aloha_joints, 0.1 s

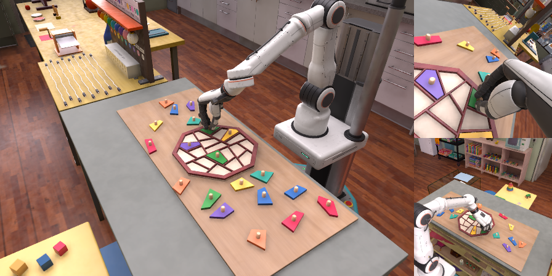R joints 0 1 117 -63 72 80, 533 -126 50, 0 0 -100, 19 -98 0, 3, tips 21 54 177, 34 77 179, 9 79 178, -14 58 87, -30 57 78. Torso joints 376. Base. Camera 1097 796 797, -41 -69 -60, -85 52 -1
[-0.003, 0.016, 2.046, -1.092, 1.263, 1.392, 0.03, 0.021, 0.054, 0.177, 0.034, 0.077, 0.179, 0.009, 0.079, 0.178, -0.014, 0.058, 0.087, -0.030, 0.057, 0.078, 0.376, 0.000, 0.000, 0.000]

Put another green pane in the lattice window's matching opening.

[-0.003, 0.015, 2.046, -1.092, 1.263, 1.392, 0.05, 0.021, 0.053, 0.177, 0.034, 0.079, 0.179, 0.009, 0.081, 0.178, -0.015, 0.058, 0.086, -0.030, 0.057, 0.078, 0.376, 0.000, 0.000, 0.000]
